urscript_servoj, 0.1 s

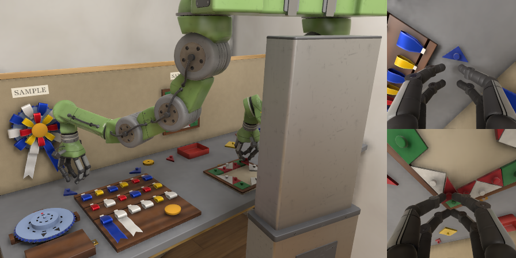R joints -9 -30 37 106 132 118 74, 420 -174 921, 30 -9 -95, 28 96 0, 9, tips 18 -17 146, 18 8 146, -18 4 146, -18 -8 146. L joints 37 27 24 48 138 123 -34, 512 516 913, 0 -1 -100, 70 71 -1, 23, tips 18 19 147, 18 -20 147, -18 -19 147, -18 19 146. Torso joints 799. Base. Camera -634 553 1452, 86 -40 -31, -41 -91 0
servoj([-0.1656, -0.5281, 0.6450, 1.8456, 2.3110, 2.0628, 1.2947]) # right
rq_move(236) # right
set_thumb([0.018, -0.017, 0.146]) # right
set_index([0.018, 0.008, 0.146]) # right
set_middle([-0.018, 0.004, 0.146]) # right
set_ring([-0.018, -0.008, 0.146]) # right
servoj([0.6409, 0.4641, 0.4137, 0.8460, 2.4134, 2.1404, -0.5870]) # left
rq_move(209) # left
set_thumb([0.018, 0.019, 0.147]) # left
set_index([0.018, -0.020, 0.147]) # left
set_middle([-0.018, -0.019, 0.147]) # left
set_ring([-0.018, 0.019, 0.146]) # left
set_torso([0.799])
set_base([0.000, 0.000, 0.0000])

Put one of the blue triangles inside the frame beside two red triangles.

servoj([-0.1641, -0.5281, 0.6450, 1.8453, 2.3113, 2.0627, 1.2934]) # right
rq_move(255) # right
set_thumb([0.018, -0.012, 0.144]) # right
set_index([0.018, 0.001, 0.143]) # right
set_middle([-0.018, -0.003, 0.143]) # right
set_ring([-0.018, -0.001, 0.143]) # right
servoj([0.6608, 0.5026, 0.3831, 0.8151, 2.4244, 2.0937, -0.5973]) # left
set_base([0.000, 0.000, 0.0002])
